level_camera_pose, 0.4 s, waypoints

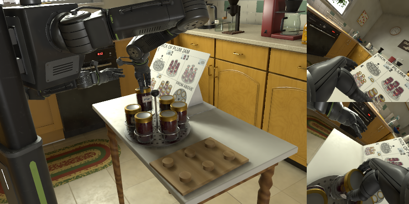R -74 381 1054, 8 98 -16, -5 17 98, 60, tips 13 6 105, 17 77 105, 4 79 106, -10 75 102, -23 73 92. L -174 357 1225, 97 17 20, 21 -1 -98, 81, tips 13 10 103, 18 -89 104, 3 -89 105, -10 -90 102, -23 -87 86. Base. Camera 532, -3 39 92, 100 7 0
R481595514508598484495517598060t500500500i500500500m500500500r500500500l500500500 L456589556597517520521499402081t500500500i500500500m500500500r500500500l500500500 B500500500

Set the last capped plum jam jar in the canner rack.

R481597514510598483494517598044t502538491i499478499m501487499r501495499l499502499 Ll500498499
